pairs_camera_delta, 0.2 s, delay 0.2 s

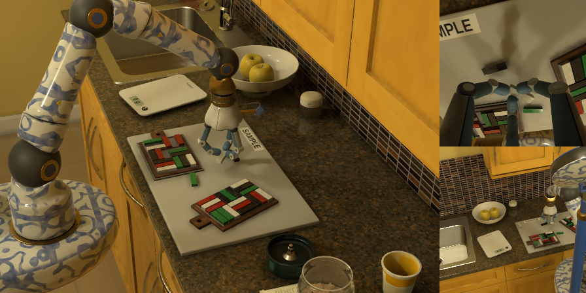R 11 19 1826, 1 84 54, -35 51 -79, 14, tips 0 -14 132, 14 7 133, -14 7 133. Base. Camera 1056, -1 -84 -54

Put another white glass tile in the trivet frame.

position x=-63 y=-27 z=+42 rotation rx=-0.1 ry=-14.6 rz=-8.6 grip=-4 thumb thumb_x=+0 thumb_y=+0 thumb_z=+0 index index_x=-3 index_y=-1 index_z=-2 middle middle_x=+3 middle_y=+0 middle_z=-2 | base forward=+0 left=+0 turn_left=+0.0
